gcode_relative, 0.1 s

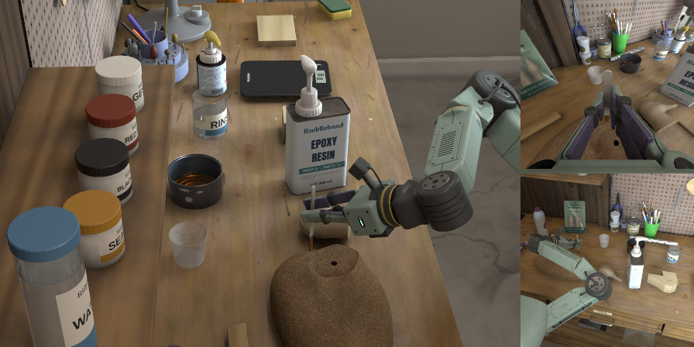R 747 -83 1076, 71 -52 -47, -59 -81 1, 8. Base. Camera 908 1031 1980, -5 -80 -59, -100 7 0

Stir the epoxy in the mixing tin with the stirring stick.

G91 G1 X0.0 Y0.0 Z0.0 A0.0 B0.0 C0.0 S0.0
M100 (base) -15.2 0.1 0.0
